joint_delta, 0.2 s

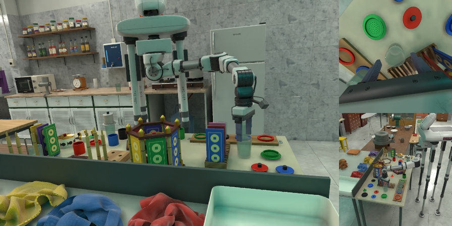R joints -77 96 101 81 83 80 127, 714 358 94, 0 1 -100, 77 -64 0, 80. Torso joints 645. Base. Camera 1581 83 416, -97 -2 -24, 0 100 -8

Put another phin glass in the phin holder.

R499493506502507492498500 B500500500
